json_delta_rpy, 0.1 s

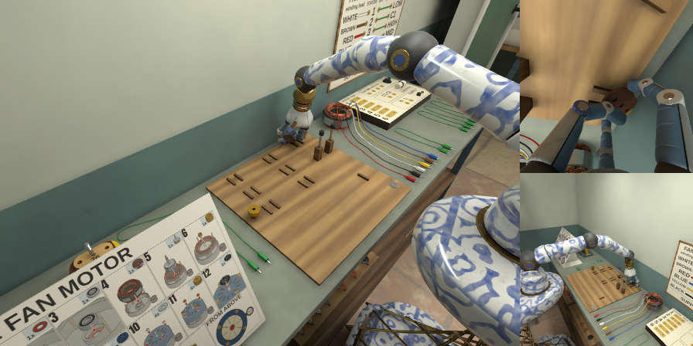R 677 -223 23, 12 -9 -99, 93 -34 14, 59, tips 0 20 116, 37 21 146, -43 25 152. Base. Camera 271 573 632, 44 -62 -65, -81 -58 0

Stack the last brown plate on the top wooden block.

{"arm": {"position": {"x": -1.1, "y": -0.4, "z": 2.4}, "grip": 0.40}}
